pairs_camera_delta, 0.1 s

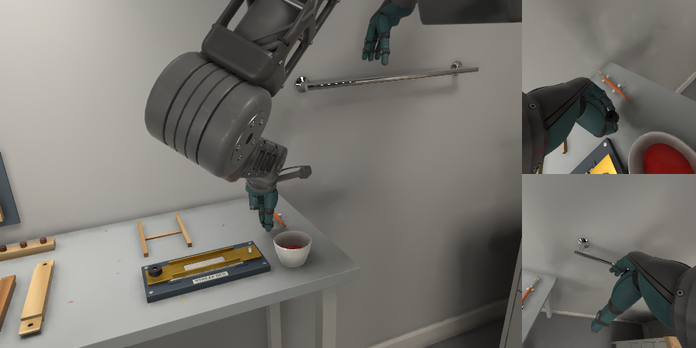R 271 -276 941, -9 93 36, -9 -37 93, 96, tips 15 -12 123, 21 106 124, 4 106 125, -13 107 122. L 14 110 919, 4 92 38, 12 37 -92, 20, tips 15 -28 124, 24 -64 126, 6 -62 125, -10 -42 57. Camera 477, -5 -94 -35

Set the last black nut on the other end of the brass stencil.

R: position x=+0 y=+0 z=+0 | L: position x=-8 y=-13 z=-22 rotation rx=+3.1 ry=-6.3 rz=-0.6 grip=-15 thumb thumb_x=+1 thumb_y=-9 thumb_z=-2 index index_x=-1 index_y=+4 index_z=-1 middle middle_x=+0 middle_y=+4 middle_z=-1 ring ring_x=+0 ring_y=-1 ring_z=-1
